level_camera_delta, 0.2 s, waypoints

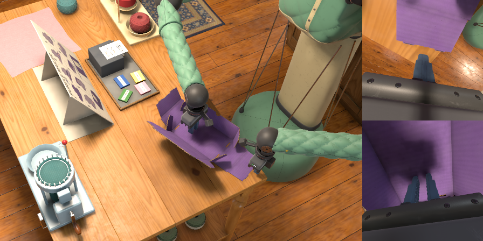R 152 1626 1131, 2 100 -1, -64 0 -77, 16. L 391 1610 940, -1 100 0, 63 0 77, 0. Base. Camera 1641, 5 81 58, 100 -6 0

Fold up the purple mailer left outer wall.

R500512501500500499501 L500501500500500500500 B500500500
